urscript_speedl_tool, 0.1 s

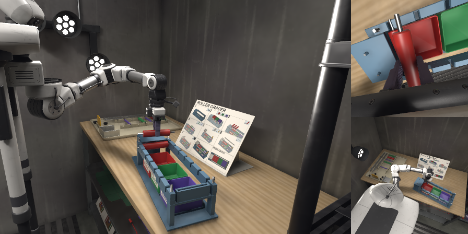R -73 336 951, 0 100 0, 30 0 -96, 29. Base. Camera 516, 1 27 96, 100 -4 0

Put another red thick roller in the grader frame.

speedl(in_tool([0.008, 0.102, 0.064, 0.02, 0.02, -0.21]), a=5)
rq_move(252)
set_base([0.000, 0.000, 0.00])
